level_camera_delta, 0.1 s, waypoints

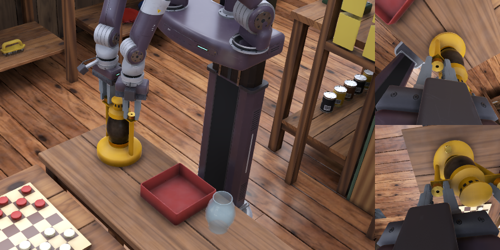R -187 986 1498, 0 100 0, 74 0 -68, 24. L -101 985 1408, 0 100 0, -99 0 12, 24. Base. Camera 1983, 4 58 81, 100 -8 0

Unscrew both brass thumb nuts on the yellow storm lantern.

R500501500500499500476 L500501500500499500476 B500499501
